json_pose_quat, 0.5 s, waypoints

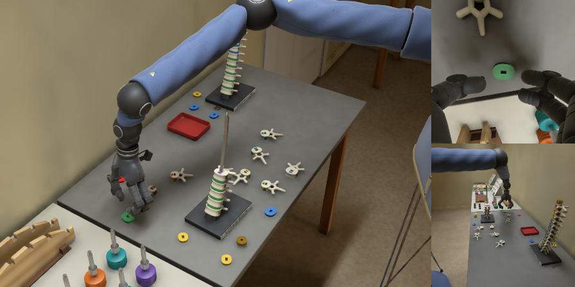R 969 -7 51, 7 12 -99, -75 66 3, 46, tips 0 -35 159, 15 34 160, -15 33 161. Base. Camera 597 1093 1183, 8 -78 -62, -99 -11 0
{"arm": {"position": [0.969, -0.007, 0.051], "rotation": [0.057, -0.411, 0.909, 0.043], "gripper": 0.046, "thumb": [0.000, -0.035, 0.159], "index": [0.015, 0.034, 0.160], "middle": [-0.015, 0.033, 0.161]}, "base": [0.000, 0.000, 0.000]}

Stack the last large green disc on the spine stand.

{"arm": {"position": [0.973, -0.002, 0.003], "rotation": [0.060, -0.400, 0.914, 0.041], "gripper": 0.047, "thumb": [0.000, -0.036, 0.159], "index": [0.015, 0.033, 0.160], "middle": [-0.015, 0.033, 0.160]}, "base": [0.000, 0.000, 0.001]}
